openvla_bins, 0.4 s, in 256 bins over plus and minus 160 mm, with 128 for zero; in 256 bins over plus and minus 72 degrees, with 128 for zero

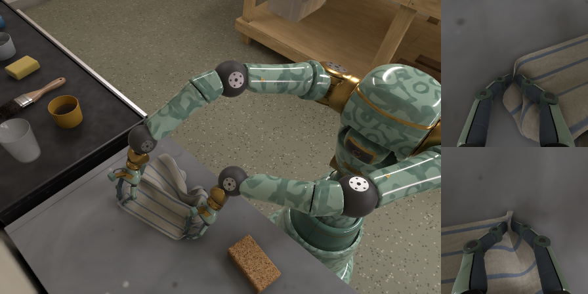R -246 131 805, -39 86 33, -79 -49 35, 0, tips 0 -11 97, 0 -1 97. L -76 204 756, -61 75 27, -58 -65 49, 0, tips 0 5 97, 0 -4 98. Camera 1651, 4 -62 -78

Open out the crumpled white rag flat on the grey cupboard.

143 94 104 128 130 130 0 128 121 132 128 136 135 141 96 102 129 130 129 0 128 134 132 128 120 135
